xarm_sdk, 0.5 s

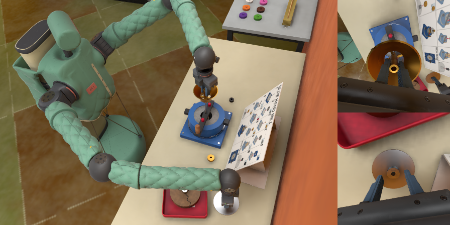R 1045 -352 39, 0 0 -100, -27 96 0, 50. L 827 3 290, 0 0 -100, 87 -49 0, 19. Base. Camera 1124 -789 1288, -33 50 -80, 91 40 -12
right.set_servo_cartesian([1044.5, -352.2, 38.7, -179.8, 0.0, -164.4])
right.set_gripper_position(386)
left.set_servo_cartesian([826.7, 2.5, 289.8, -179.9, -0.1, 60.6])
left.set_gripper_position(148)
base.move(0.0, 0.0, 0.0)

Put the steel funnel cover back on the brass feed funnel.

right.set_servo_cartesian([1044.4, -352.8, 38.6, -179.9, 0.0, -164.0])
left.set_servo_cartesian([827.1, 1.9, 277.9, -179.9, -0.1, 60.7])
left.set_gripper_position(7)
base.move(-0.1, 0.0, 0.0)
